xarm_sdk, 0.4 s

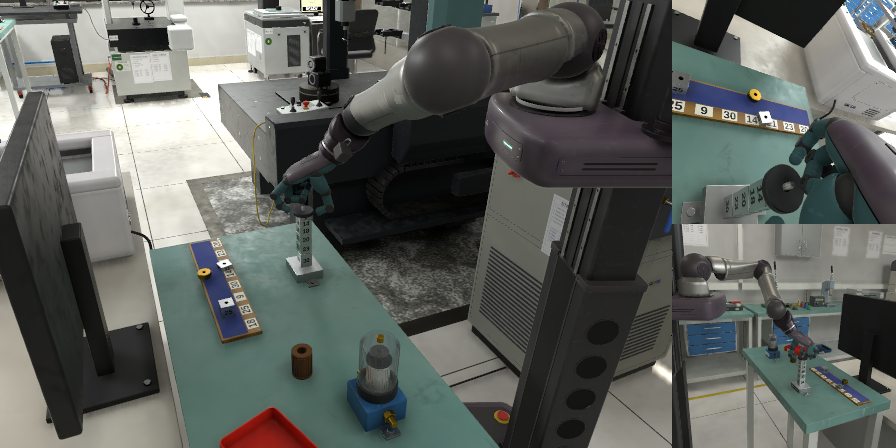R 491 -64 986, 0 0 -100, 99 -14 0, 33, tips 15 14 108, 15 80 109, 6 43 74, -10 40 65, -22 40 58. Base. Camera 455 854 1455, -3 -88 -47, -100 3 1
arm.set_servo_cartesian([491.1, -64.2, 986.4, 180.0, 0.0, 82.0])
arm.set_gripper_position(290)
arm.move_thumb(15.3, 13.9, 108.1)
arm.move_index(15.4, 79.8, 109.2)
arm.move_middle(6.5, 43.4, 73.6)
arm.move_ring(-10.1, 40.3, 64.6)
arm.move_little(-21.9, 39.6, 58.0)
base.move(0.0, 0.0, 0.0)

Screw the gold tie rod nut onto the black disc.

arm.set_servo_cartesian([490.3, -63.4, 1028.1, 180.0, 0.0, 82.0])
arm.move_thumb(15.3, 14.0, 108.1)
arm.move_index(15.2, 79.7, 109.2)
arm.move_middle(6.5, 43.5, 74.5)
arm.move_ring(-10.1, 40.4, 65.4)
arm.move_little(-20.9, 39.5, 59.0)
base.move(-0.2, 0.1, 0.0)
